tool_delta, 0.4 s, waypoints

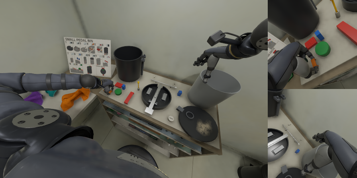R 304 264 320, 0 100 0, 12 0 99, 96, tips 15 -12 123, 21 106 124, 4 106 125, -13 107 122, -28 104 102. L -171 517 398, -1 100 0, -46 0 -89, 12, tips 15 -27 124, 15 -64 125, 6 -44 70, -10 -40 62, -21 -39 56. Base. Camera 545, 0 77 63, 100 0 0

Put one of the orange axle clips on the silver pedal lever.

R500500500 L499500473500500500488t501489497i501510497m500500496r500500496l500500498 B500500500
